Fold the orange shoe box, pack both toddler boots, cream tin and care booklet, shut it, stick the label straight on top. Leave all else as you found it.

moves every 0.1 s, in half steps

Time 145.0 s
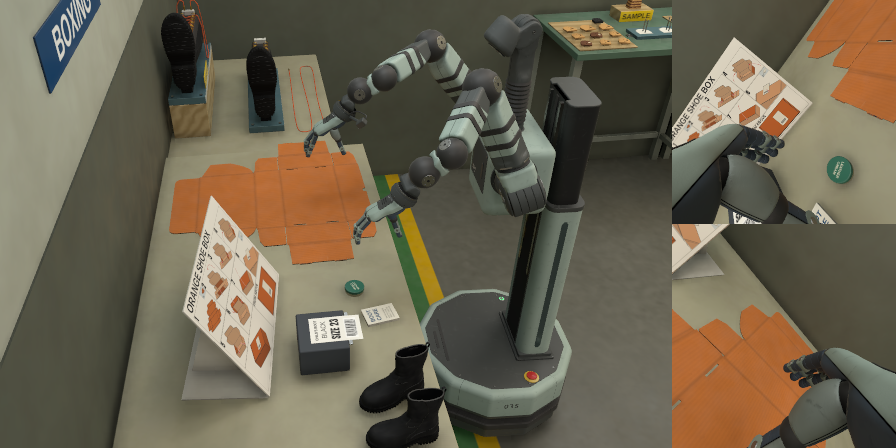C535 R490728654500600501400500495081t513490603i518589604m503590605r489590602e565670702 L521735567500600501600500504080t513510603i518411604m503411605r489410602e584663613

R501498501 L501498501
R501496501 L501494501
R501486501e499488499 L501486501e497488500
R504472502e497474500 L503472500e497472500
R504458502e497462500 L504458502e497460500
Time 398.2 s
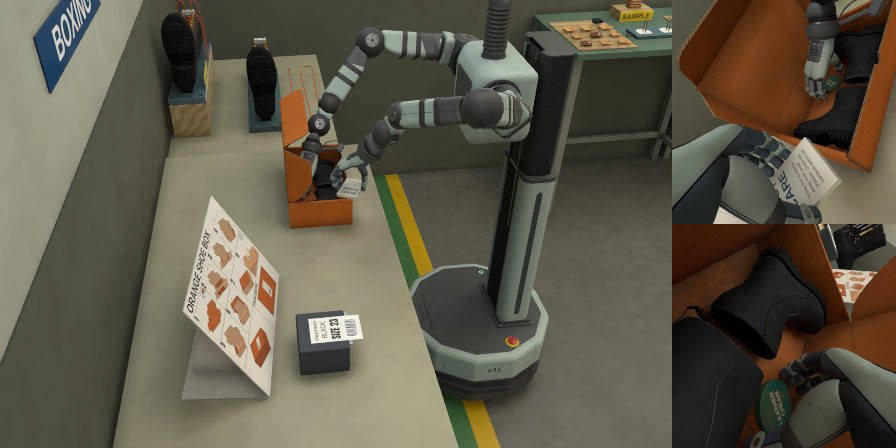C535 R472774679475597504484500401067t513500604i518578606m504579605r489579602e525681739 L507738629500600500593500463050t512494604i518432605m504431606r489431602e577659579

hold
R501478501e501492507
R506454503e504472513
R521432508 Lt502483499m500506499
R541424511
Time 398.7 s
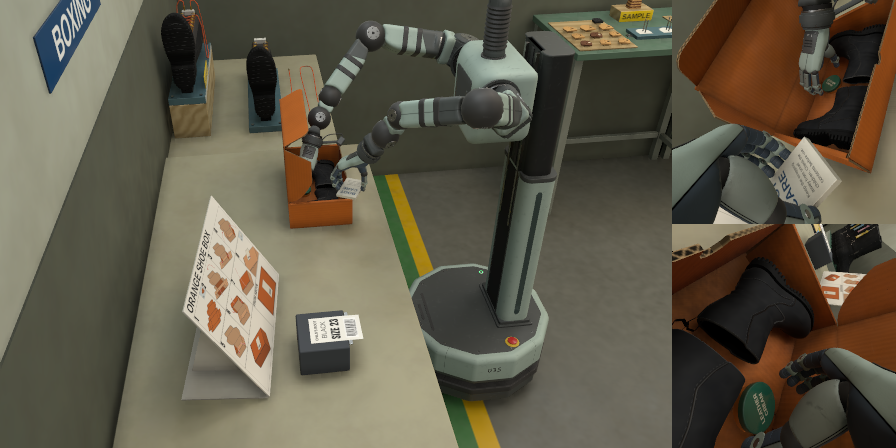C535 R473769679475597504484500401067t513499604i518579606m504579605r489579602e526675742 L507738629500600500593500463050t511494604i518432605m504431606r489432602e577659579

R562428516500504500500
R577442521499508499500
R581452528499510499500
R580456535500514500500
R574458546500520500500e537448548
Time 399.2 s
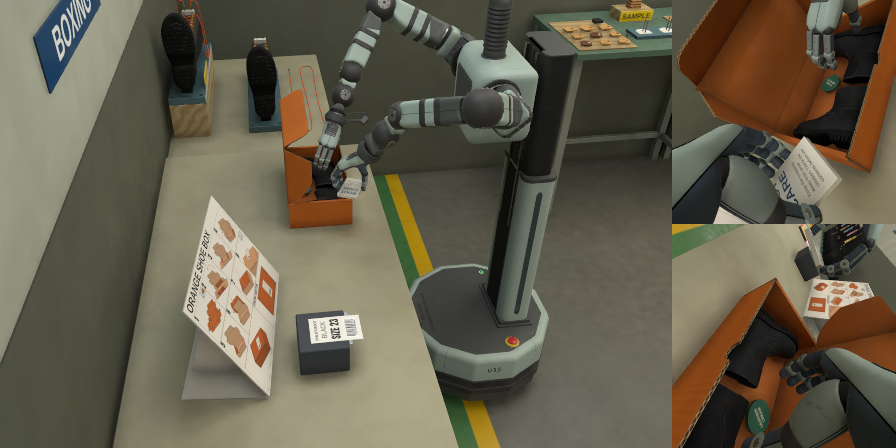C535 R492752685475597506476500403067t513499604i518579606m504579605r489579602e534656751 L507738629500600500593500463050t512494605i518432605m504431606r489432602e577659579

R569460556499526499500 L501500507
R553462568496530498500 L496502537500496500500
R536466579493530496500 L489504570500494500500
R510476589487530495500 L487506592500492500500
R489484596483532494500 L486506596499492501500
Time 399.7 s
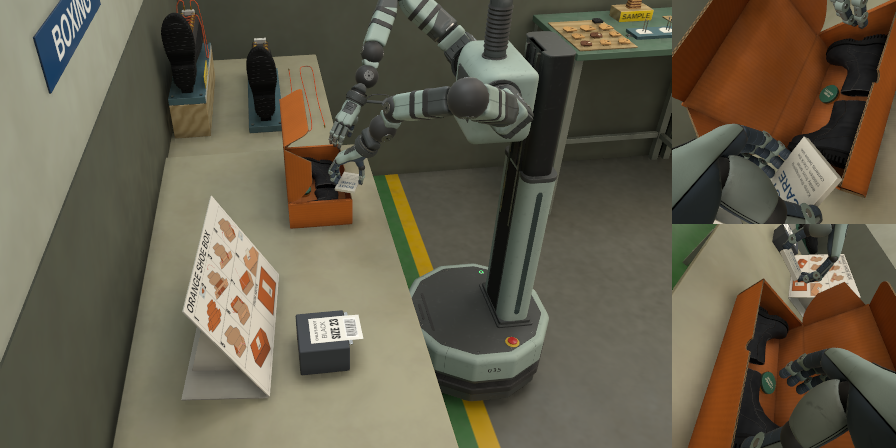C535 R503743704478597507452496412067t513499604i518579606m504579605r489579602e546647769 L505739641500600500594500467050t512494605i518432605m504431606r489432602e568655587

R477486596482532492500 L486508593499492501500
R476484594482530492500 L486508590500492500500
R478484593482530495500 L486506587500490500500e442496585
R478484593482530495500 L485508586501488501500
R476484594483530494500 L474516580501484501500
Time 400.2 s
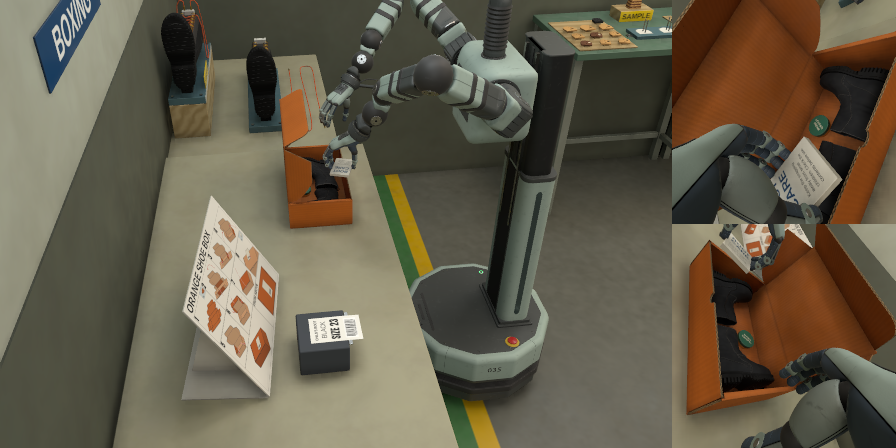C535 R497740726484599497431486429067t513499604i518579606m504579605r489579602e558653792 L501742662500600500597500474050t512494605i518432605m504431606r489432602e553652610

R478486587483528494500e548534559 L464526573500478500500
R487490553489518497500 L457538562500474500500
R498496518 L456546552500472503500
L467562532500476503500
R503498494 L483574514501482501500
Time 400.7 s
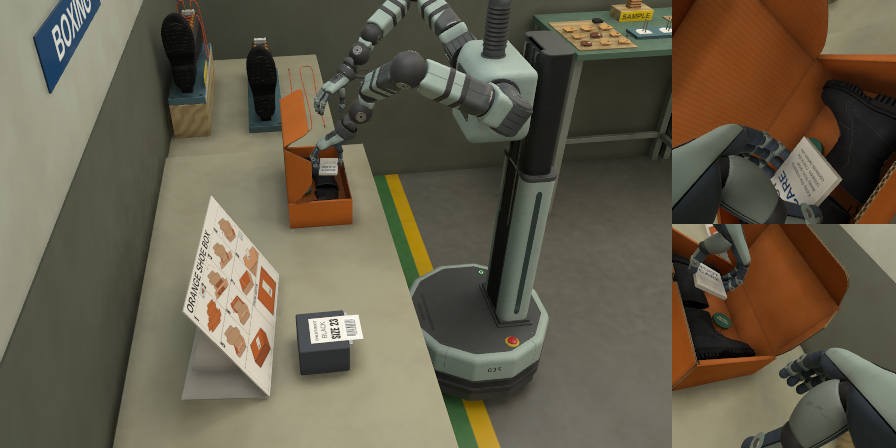C535 R494737740486598489420482442067t513499604i518579606m504579605r489579602e566657800 L491753680500600500600500497050t513494605i518432605m504431606r489432602e542661633

L496564501500490500500
L500542497
L503530500
L503526500
L503516497
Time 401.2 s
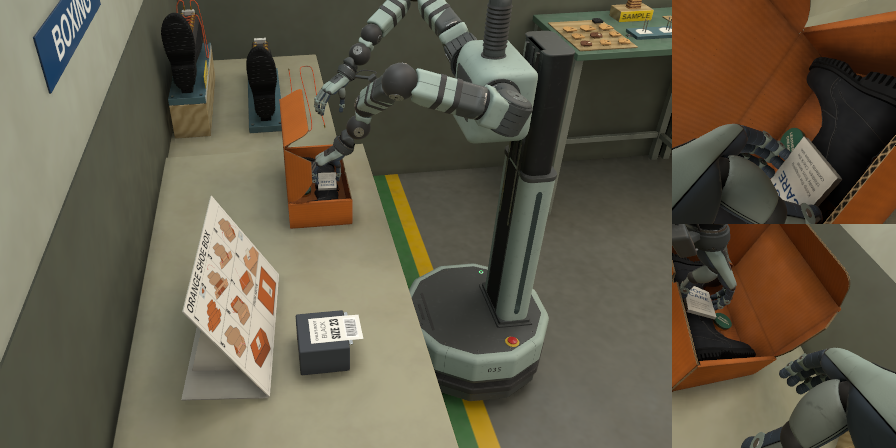C535 R494737740486598490420482442067t513499604i518579606m504579605r489579602e566657800 L490765681500600500600500501050t513494605i518432605m504431606r489432602e538669638

hold
hold
hold
hold
hold
R502498496 L500498497
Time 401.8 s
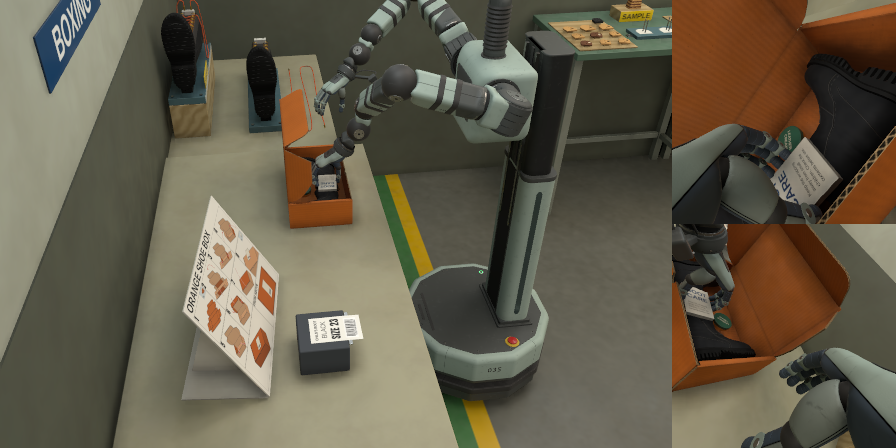C535 R494737740486598490420482442067t513499604i518579606m504579605r489579602e566657800 L490766681500600500600500501050t513494605i518432605m504431606r489432602e538670638

hold
L500500497
hold
hold
Lt500487499i499508499m500505498
Lt500496500i500503500m500502500r500501500
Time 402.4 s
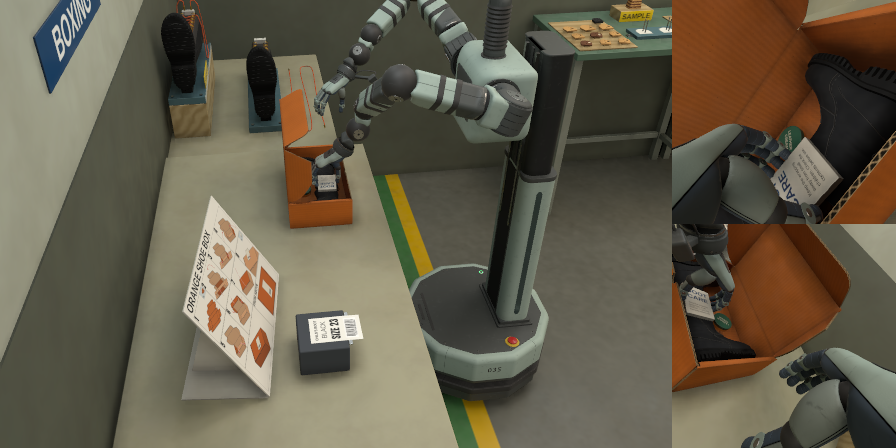C535 R494737740486598490420482442067t513499604i518579606m504579605r489579602e565657800 L490766680500600500600500501050t513494605i518432605m504431605r489432602e538670638

Lt500501500i500499500m500499500r500499500
hold
Li500499500m500499500r500498500
Lt500501500i500499500m500498500r500498500
Lt500503500i500497500m500497500r500496500
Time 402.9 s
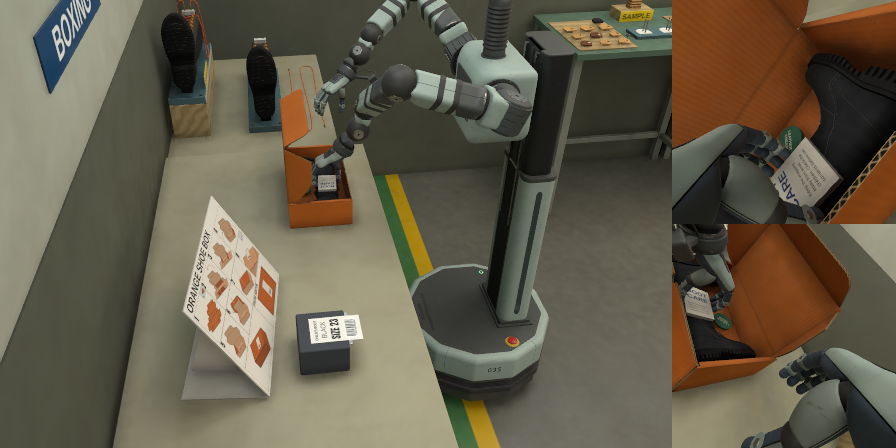C535 R494737740486598490420482442067t513499604i518579606m504579605r489579602e565657800 L490766680500600500600500501054t513496605i518430605m503430606r489431602e538670638

Lt500506500i500492500m500492500r500491500
Lt500508500i500489500m500489500r500489500
Lt500505500r500491500
Lt500501500
Lm500499500
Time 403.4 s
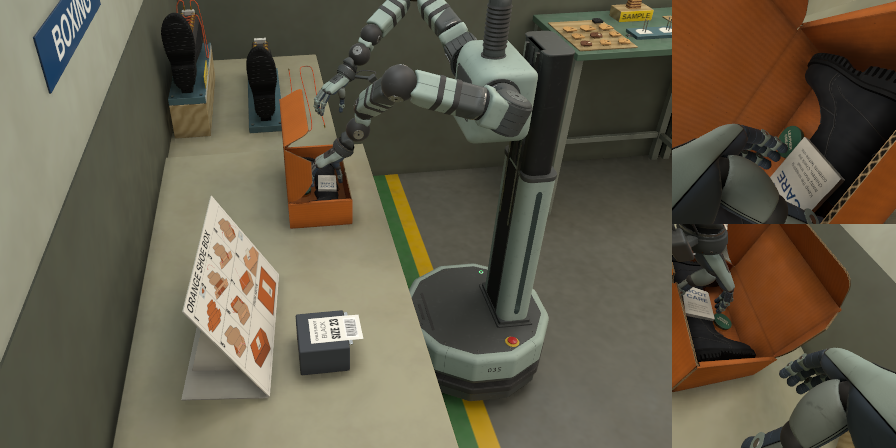C535 R494737740486598490420482442067t513499604i518579606m504579605r489579602e565657800 L490766680500600500600500501072t513503605i518419605m503418606r489418602e538670638

hold
hold
R499486493494496497500t500498500i500502500m500502500r500502500 L503476497t500499500i500501500
R495472489489492494500 L503452497t500494501i500504501m500501500
R495466486485488492500t500499500 L509428495500506500500t499499500i500501500m500500499
R495466486485488492500 L516416488500514500500t499501500m500501500e525446457
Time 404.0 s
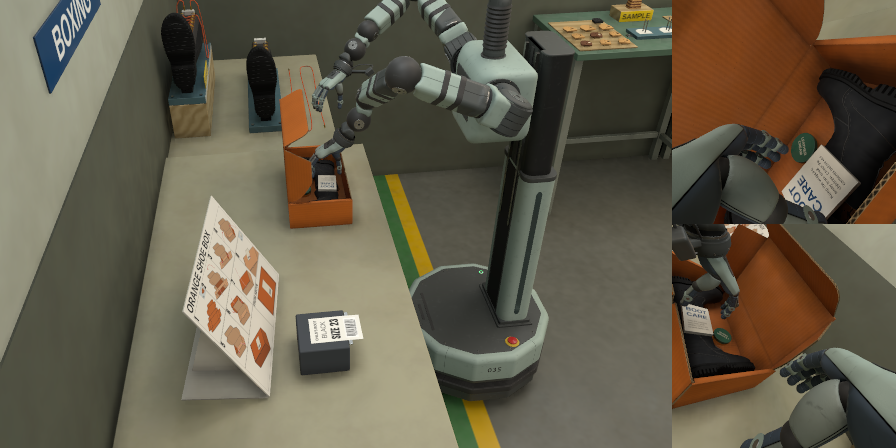C535 R492732738491598481423481439071t513498604i518581606m504581605r489581602e566657800 L490756680500600499600500498067t513500605i518421606m503419605r489418602e540664636

R495468486485488492500 L533420468501524499500
R493468484486488494500 L547434445503530500500i500499500
R493468484486488494500 L546444426507532502500
R493468484487490493500 L538448418511532503500
R489468486486490491500 L522450413517530503500
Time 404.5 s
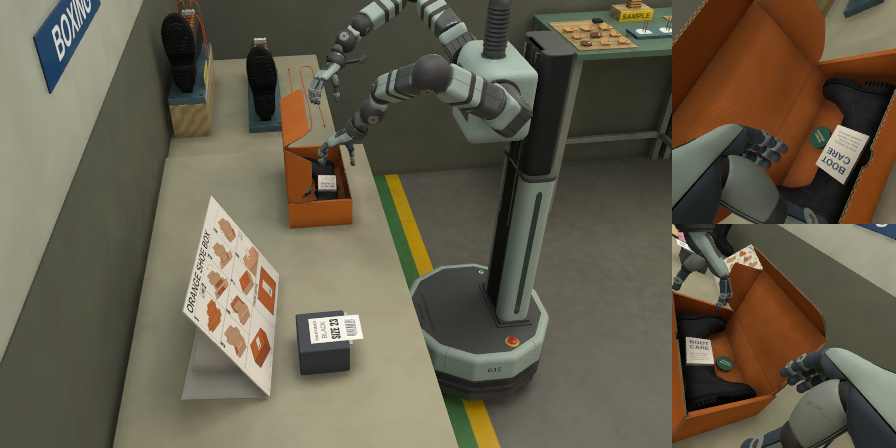C535 R490724733500595468428478434070t513498604i518581606m504581605r489581602e565658800 L500739664499600505596503472070t512503605i518419606m503419606r489418602e553652609

R485468487485488492500 L510448411523526503500
R475468488486488494500 L501448408527524505500
R465472489487492493500 L498450408527524505500e585552392
R455478490490494495500 L498450408527524505500
R451486494 L497450409527522505500
